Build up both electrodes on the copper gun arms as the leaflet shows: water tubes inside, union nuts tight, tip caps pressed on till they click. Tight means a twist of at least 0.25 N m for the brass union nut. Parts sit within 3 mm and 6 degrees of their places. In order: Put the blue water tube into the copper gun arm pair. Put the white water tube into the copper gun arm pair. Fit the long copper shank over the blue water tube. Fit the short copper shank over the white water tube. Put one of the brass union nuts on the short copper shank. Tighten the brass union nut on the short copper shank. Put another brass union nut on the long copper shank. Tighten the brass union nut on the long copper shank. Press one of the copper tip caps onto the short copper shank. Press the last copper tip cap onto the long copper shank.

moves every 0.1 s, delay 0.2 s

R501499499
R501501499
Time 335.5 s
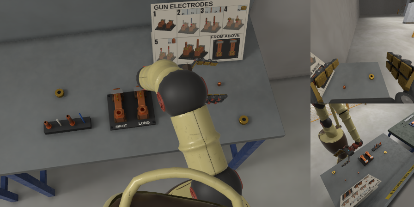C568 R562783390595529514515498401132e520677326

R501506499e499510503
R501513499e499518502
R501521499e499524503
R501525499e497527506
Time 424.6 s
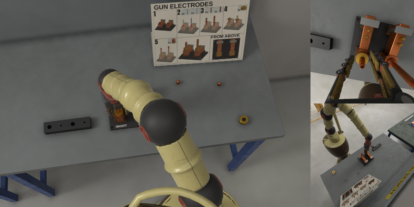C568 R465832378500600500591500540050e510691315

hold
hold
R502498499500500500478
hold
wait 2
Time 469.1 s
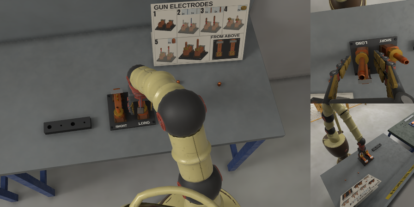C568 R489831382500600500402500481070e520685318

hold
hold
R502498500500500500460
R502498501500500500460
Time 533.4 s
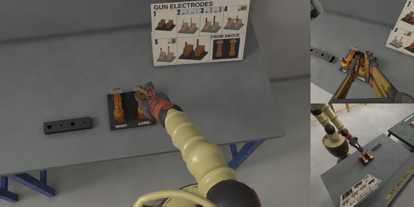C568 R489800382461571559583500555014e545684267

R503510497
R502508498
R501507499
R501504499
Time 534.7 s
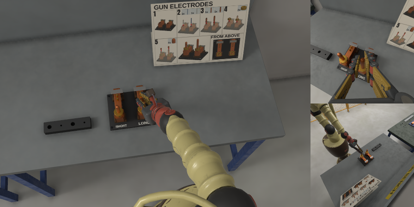C568 R490808381461570560583499555014e546693266

R501513500
R501515500
R501500501499500499500
hold
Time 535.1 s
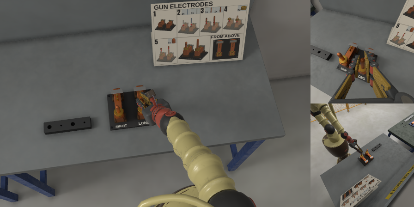C568 R490809381461569560583499555014e546694265

hold
hold
hold
hold
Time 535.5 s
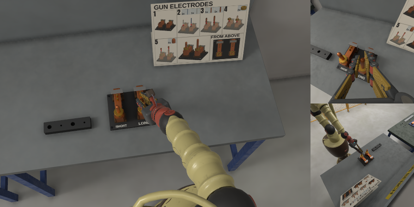C568 R490809381461571559583499555014e546693265

R501498500499500500500
R501497500
hold
hold
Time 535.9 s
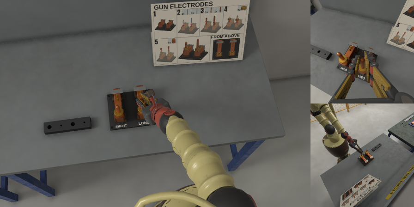C568 R490809381461571559583499555014e545692266

R501497500501500501519
hold
hold
hold
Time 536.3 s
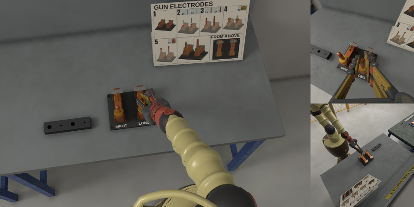C568 R490809381462571559583499555014e545692266

hold
hold
hold
hold
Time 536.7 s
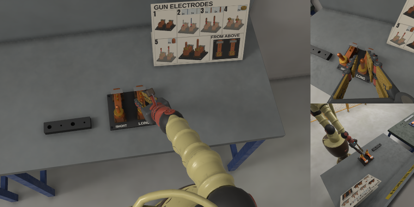C568 R490808381461571559583500555031e545692266

hold
hold
R503489496
R505478493
R508468490
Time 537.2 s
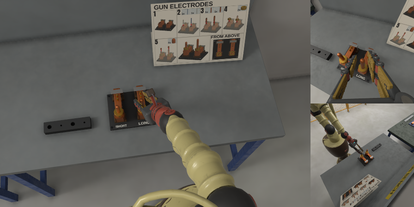C568 R490808381461571559583500555033e545692266

R509464487
R511458485
R512456483
R511462485e507480474
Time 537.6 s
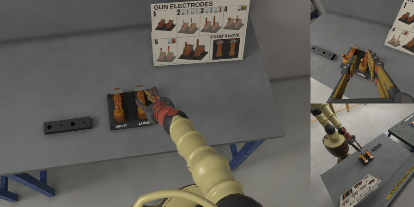C568 R493795376461570560584500555033e548683260

R508473489
R505484493
hold
hold
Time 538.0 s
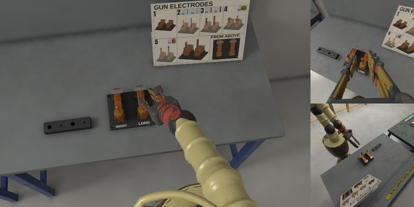C568 R497781370461570560583500555033e551674249

hold
hold
hold
R502498499
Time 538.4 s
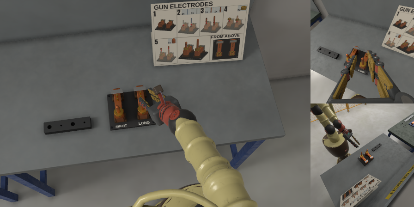C568 R497781371461571559583500555033e551673249

hold
hold
hold
hold
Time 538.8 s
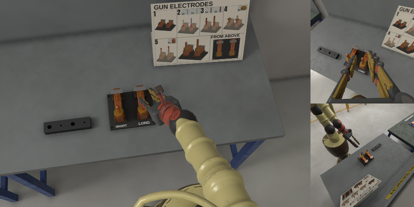C568 R497781370461571559583500555033e551673249

hold
hold
hold
hold
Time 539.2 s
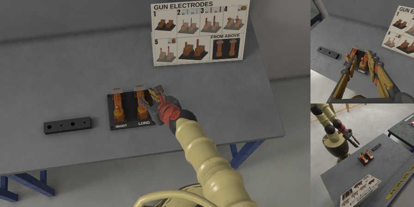C568 R497781370461571559583500555033e551673249

hold
hold
hold
hold
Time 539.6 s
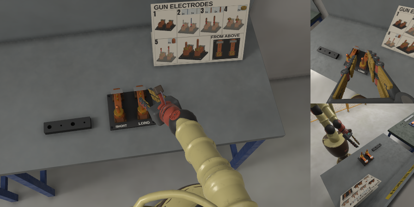C568 R497781370461571559583500555033e551673249

done
